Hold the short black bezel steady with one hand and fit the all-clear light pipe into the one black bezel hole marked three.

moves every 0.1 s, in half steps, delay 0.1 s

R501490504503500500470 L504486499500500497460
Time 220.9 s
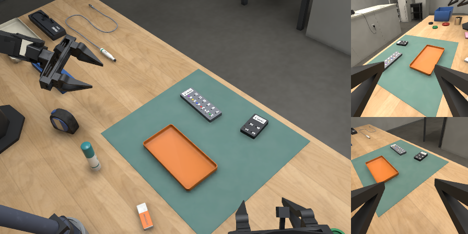C548 R523636320498544590600503501066 L436636406587542474464519409066

R505488512502500499500 L512486498506504495460
R511486522500496497500 L523484497512508493460
R515486537499494496500 L541486493524516491500
R523488551496490495500 L555488488534524488500
R526496566493486495500 L569494487547532488500
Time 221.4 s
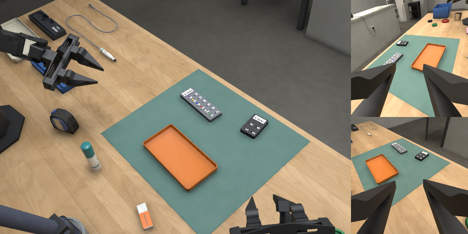C548 R524637323496546589600501504036 L439637406587542474460527412031

R529502580491482495500 L579500486558538486500
R531508588488480495500 L591502485567542484500
R533512594486478493500 L600504483573546484500
R532516598485476491500 L604504482574548483500
R531518601484474490500 L604504482577548483500
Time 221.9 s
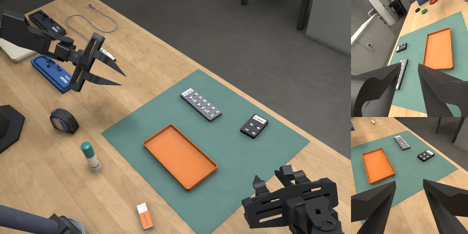C548 R529641337486556582598498519036 L454640404582548470443561445023

R529518601484474490500 L603506483578550482500
R527518599484472490500 L603506483578550482500
R526518601485472491500 L604506485578550482500
R524520602485472491500 L604506487578550482500
R523522600485472489500 L604506487580550481500
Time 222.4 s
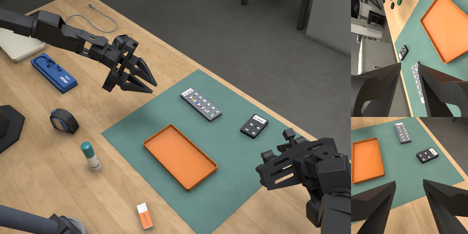C548 R535648355475567570593497536036 L473645401576557471441581504023

R520526600485472489500 L602506489580550481500
R517528600484472487500 L602506486580552481500
R516530598485472489500 L601506484580552481500
R515530597485472489500 L600508483580552481500
R515532594485472489500 L600512483580552481500
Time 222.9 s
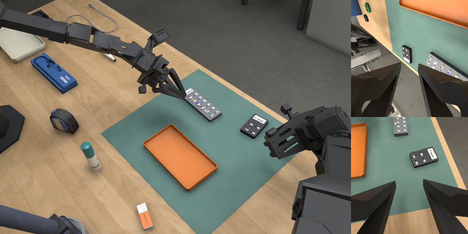C548 R539656373468577555585497553036 L491651399573565477460567562023

R513532585487474487500 L598512481579550479500
R509528578488476489500 L594508482576548482500
R506522567491480492500 L587504483570544481500
R500514557494484492500 L577500486561540483500
R498508545498486494500 L566496489553534485500
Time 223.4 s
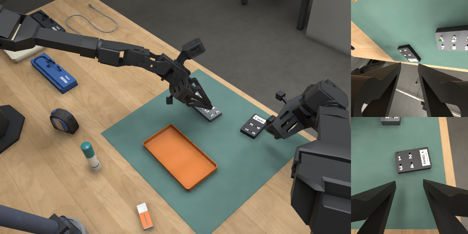C548 R542665386466584541576499565036 L506658397573567486488532594023

R495502535499490496500 L558494491543528486500
R496496527 L546488493534522488500
L538484492524516488500
L528478493515512490500
R496480514
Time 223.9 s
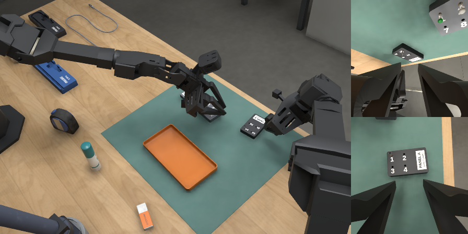C548 R542669391465587536572501570036 L516663396574567492508502600023

hold
L512468493502502493500
hold
hold
R497482513
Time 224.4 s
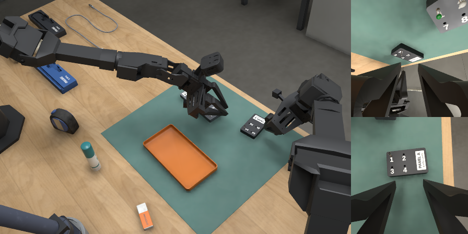C548 R542669391465587536572500570036 L517664396574567493511499599023

R502494509507500499500
R506506508511502501500
R504516515514502501500
R502520519511502501500
R504518520
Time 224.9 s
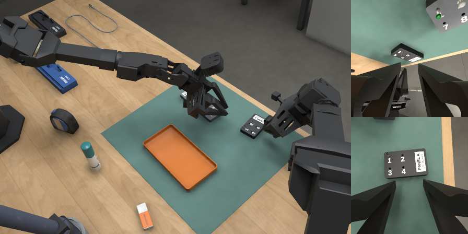C548 R542671392465585538571498570036 L517664396574567493511499599023

R502514519
R498506520
R494496521506502498500
R484486521
R472480523
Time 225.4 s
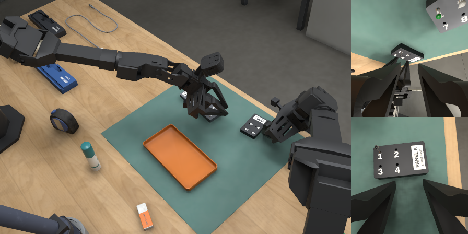C548 R542678394465585540573498569036 L517664396574567493511499599023

R462480523
R458480524
R459480526
R463480525
R471480524
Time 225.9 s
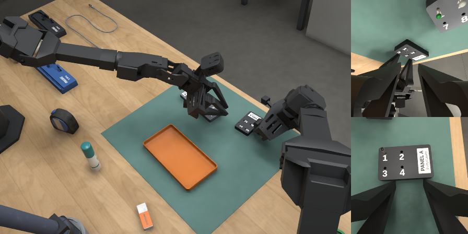C548 R536678396465585540573498568036 L517664396574567493511499599023

R479476522
R494458518509500498500
R506438516512502498464
R510424518514500501500
R508414525518500503500
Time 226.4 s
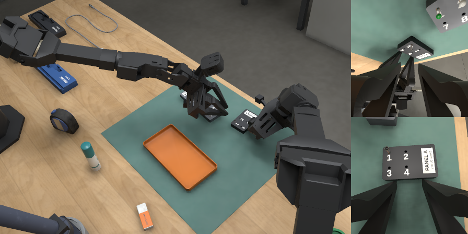C548 R534677397465585540573498569029 L517664396574567493511499599023

R496426537518500506500
R487448544518498509500
R481464546518498509500
R482480541514498507500
R486484530
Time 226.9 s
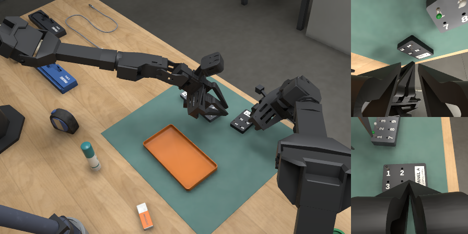C548 R532672402460580545572497569000 L517664396574567493511499599023

R488480523
hold
hold
R504480515506500501500 L515472493501500492500
R516484516504502499500 L519478495500500490500
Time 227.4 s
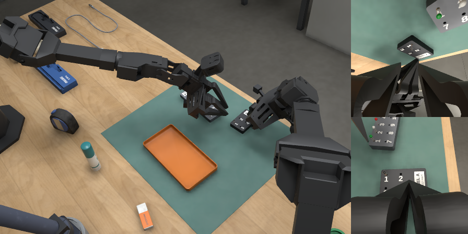C548 R531673403459579545572498569000 L517664396574567493511499599023

R520488518 L527482496501500489500
R521488519504504499500 L532486495500502487500
R521490519 L535488495501502486500
R517490517 L535488495
R512496508504500499500 L530484496
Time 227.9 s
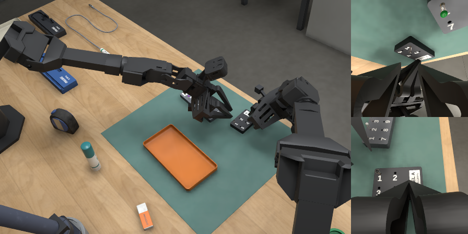C548 R532675405459580545573498569000 L520668396576565493511498599023

R510504500500500500500 L526480497501502489500
R508512494497500500500 L520474496
R508520491494500499500
R507520489
L513464497
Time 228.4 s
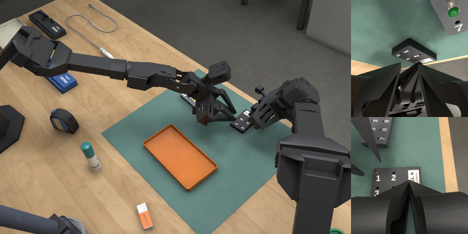C548 R533675405459579545573498569000 L523670396577564493511497599023

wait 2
L507476496499500493491
L505486496499500496500
L503492495
L502500493497500497500
L503498495
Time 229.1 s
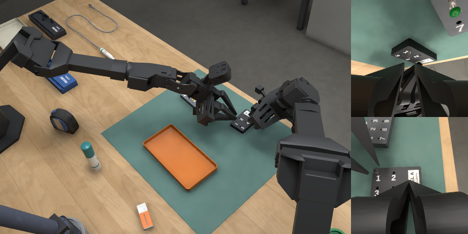C548 R533675405459579545573498569000 L523671396577564493511497599014

L505496493
L505492493
L505490493499500496500
hold
hold
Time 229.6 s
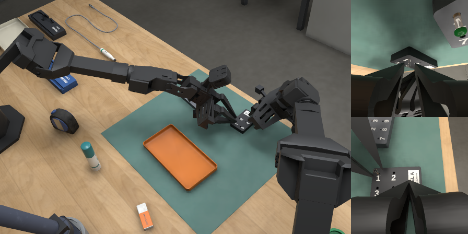C548 R533675405459579545573498569000 L523674396577564493511498599014

hold
hold
L505480493499500496494
hold
hold
hold
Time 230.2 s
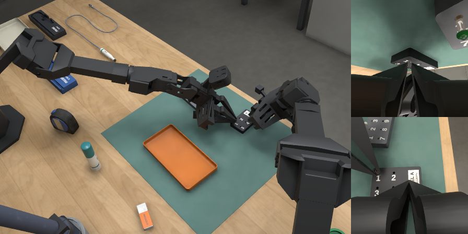C548 R533675405459579545573498569000 L523674396577564493511498599005

L505480496499500496495
hold
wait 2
L510446497498500488500
L516416497497500484500
L516404497499500483500
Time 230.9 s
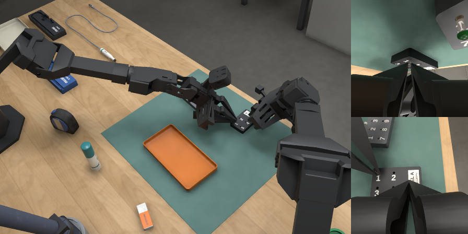C548 R533675405459579545573498569000 L523674396577563493511498599004

L516396497499500483500
L516390497
L513392497497500484500
L513402497
hold
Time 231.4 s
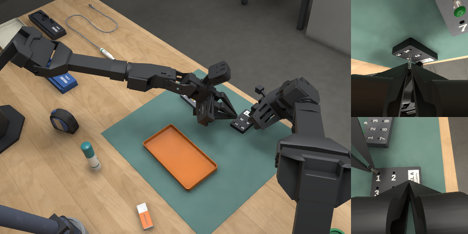C548 R533675405459579545573498569000 L523670396578562493511499599004

hold
hold
L519434492
L525448487501500486500
L534452482501500489500
L536462478
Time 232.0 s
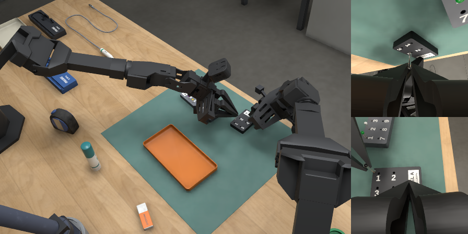C548 R533675405459579545573498569000 L523668396578562493510499599004

L527458476
L515446480499502496500
L507448484
L504462486
L504486486499500493500
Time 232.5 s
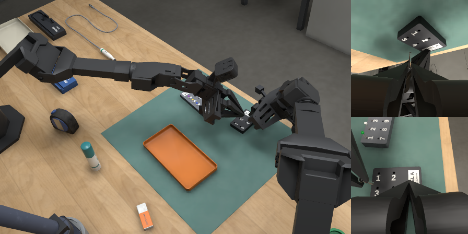C548 R533675405459579545573498569000 L527666393578562493510498599004

L503506485
L500512484
hold
hold
hold
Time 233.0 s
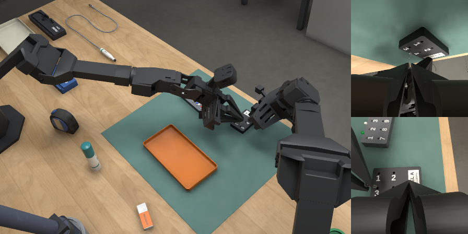C548 R533675405459579545573498569000 L527670392579561493510498599004

hold
L505480493
R507520489 L503482495
L503484495
L503484495
L503484495
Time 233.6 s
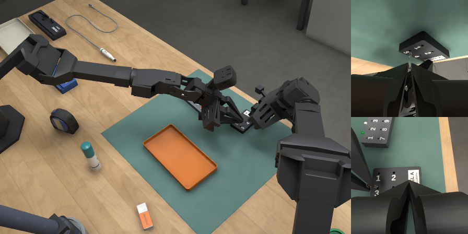C548 R533675405459579545573498569000 L526670392579561493510498599004

L503486495
hold
hold
hold
hold
L504482492496502495500
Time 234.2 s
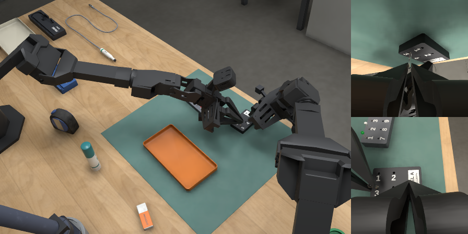C548 R533675405459579545573498569000 L526671392579561493510498599004

hold
L502482493499500496500
L502482496500500497500
hold
hold
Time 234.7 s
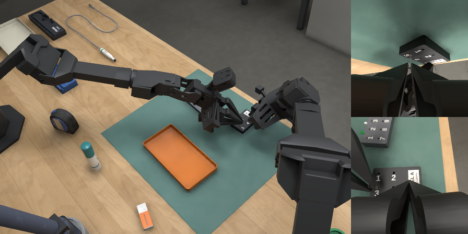C548 R533675405459579545573498569000 L526672392579561493510498599004

L505478493502502496500
hold
L505482493
L505488493499500496500
L506492501499498496500
L506492508
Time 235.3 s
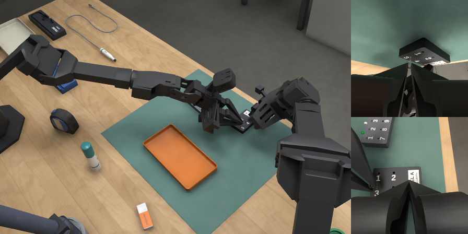C548 R533675405459579545573498569000 L526673392579561493511498599004

L505492509499498496500
L506490511
L506490511
L506490511500498497500
L506492511
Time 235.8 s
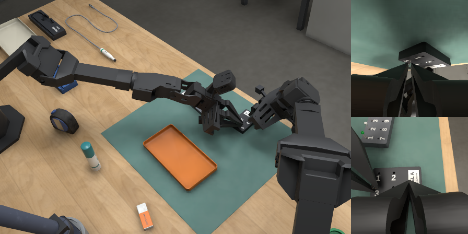C548 R533675405459579545573498569000 L526674392579561493510498599004

hold
hold
L508470506499498493520
L508452501498500491500
L508448501
L507442499
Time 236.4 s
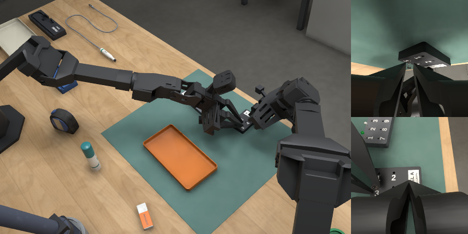C548 R533675405459579545573499569000 L526674392580560493510498599014

L502416499500500490500
R508516491496500498500 L492384496
R504496499500500497500 L479354497
R504468507506500498500 L469342497497500487540
R509434508507502496500 L463358496497500487540
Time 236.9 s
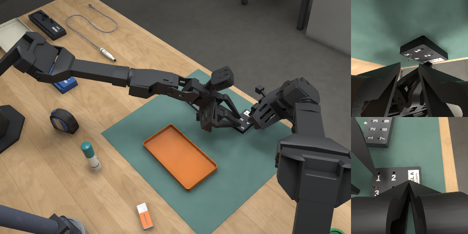C548 R533675405459579545573499569000 L524669392579561493510498599024

R514400504510502497500 L462382495498500488539
R521378491509502498500 L472406494
R526368478510502497540
R533384468509502498540
R532408463509500498540 L501438492
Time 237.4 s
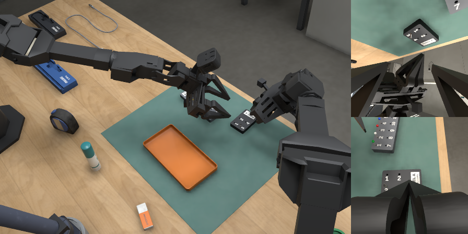C548 R534666403459580545573499569000 L518657393580560494509498600063

R524430473509500498540
R514444486509500498540
R507452496509500498540
R503458500509500498532
hold
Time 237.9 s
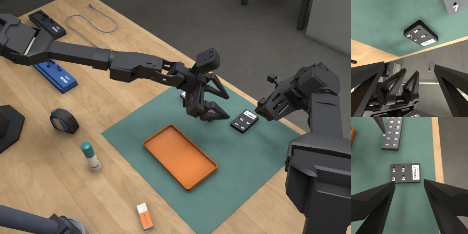C548 R537659397459580545573499569043 L517657393579560494510498600066

hold
hold
hold
R505456506
hold
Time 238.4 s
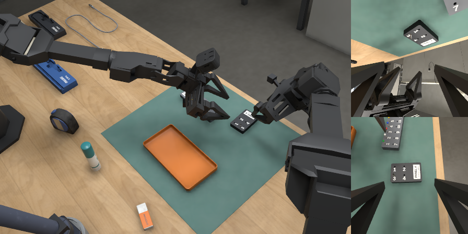C548 R537659397459580544572499569066 L517657393579560494510498600066

hold
hold
hold
hold
hold
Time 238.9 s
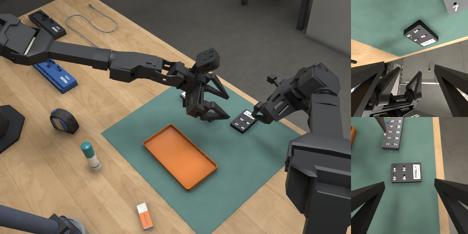C548 R537659397459580544572499569066 L517657393579560494510498600066

done
